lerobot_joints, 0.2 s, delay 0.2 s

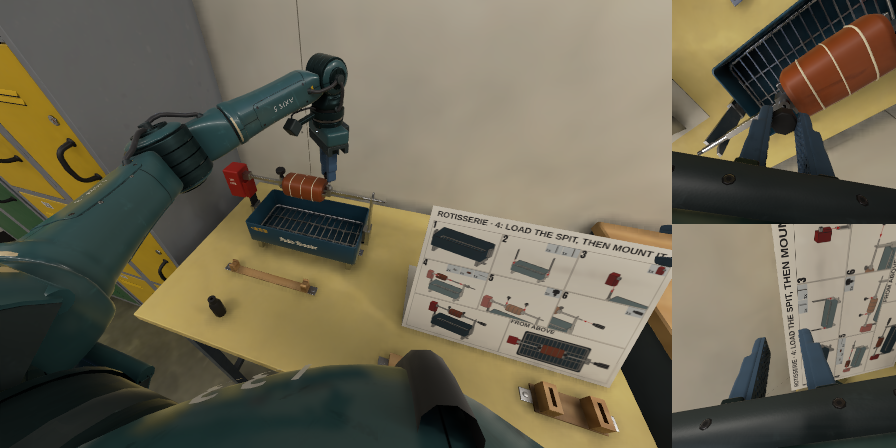R joints 79 95 -65 137 72 -58 -51, 429 -320 361, 75 14 -65, -63 -13 -76, 30. L joints 85 26 -71 62 -102 103 167, 590 201 271, -1 0 -100, 73 68 0, 23. Torso joints 481. Base. Head 18 44. Camera 108 25 593, 68 22 -69, 31 -95 0
{"right_j1.pos": 79.1, "right_j2.pos": 94.5, "right_j3.pos": -65.2, "right_j4.pos": 137.1, "right_j5.pos": 71.7, "right_j6.pos": -57.6, "right_j7.pos": -51.1, "right_grip.pos": 27, "left_j1.pos": 84.8, "left_j2.pos": 25.9, "left_j3.pos": -70.6, "left_j4.pos": 61.9, "left_j5.pos": -102.4, "left_j6.pos": 103.1, "left_j7.pos": 167.0, "left_grip.pos": 21, "t1.pos": 480.9, "forward.pos": 0.0, "left.pos": 0.0, "turn_left.pos": 0.0, "pan.pos": 18.0, "tilt.pos": 44.0}

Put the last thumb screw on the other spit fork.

{"right_j1.pos": 79.1, "right_j2.pos": 94.5, "right_j3.pos": -65.2, "right_j4.pos": 137.0, "right_j5.pos": 71.6, "right_j6.pos": -57.6, "right_j7.pos": -51.1, "right_grip.pos": 27, "left_j1.pos": 83.6, "left_j2.pos": 26.2, "left_j3.pos": -70.9, "left_j4.pos": 62.3, "left_j5.pos": -102.7, "left_j6.pos": 101.9, "left_j7.pos": 167.0, "left_grip.pos": 0, "t1.pos": 481.0, "forward.pos": -0.1, "left.pos": 0.0, "turn_left.pos": 0.0, "pan.pos": 17.9, "tilt.pos": 44.0}
